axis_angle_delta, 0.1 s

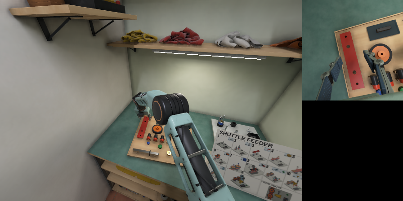R 622 437 127, 40 5 -91, 15 -99 0, 67. Base. Camera 4 165 755, 78 28 -56, 33 -94 0

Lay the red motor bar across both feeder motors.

position: -0.5 1.4 -3.7; rotation: 0.71 -0.60 0.37 0.4
base: 0.0 0.0 0.0
